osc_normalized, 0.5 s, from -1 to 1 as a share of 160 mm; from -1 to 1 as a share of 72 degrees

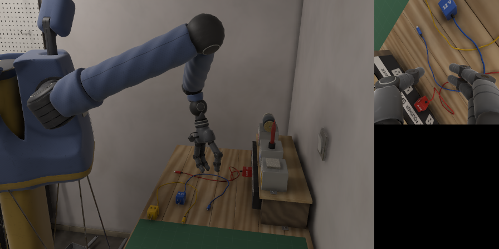R 663 -159 103, 14 -33 -93, -41 84 -36, 56, tips 0 -40 176, 15 38 178, -15 38 178. Base. Camera 276 -1397 764, 21 92 -34, 98 -22 1

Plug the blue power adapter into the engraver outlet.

[-0.341, -0.087, -0.006, -0.076, 0.227, 0.205, 0.27, 0.000, 0.000, 0.000, 0.000, 0.000, 0.000, 0.000, 0.000, 0.000, 0.000, 0.000, 0.000]
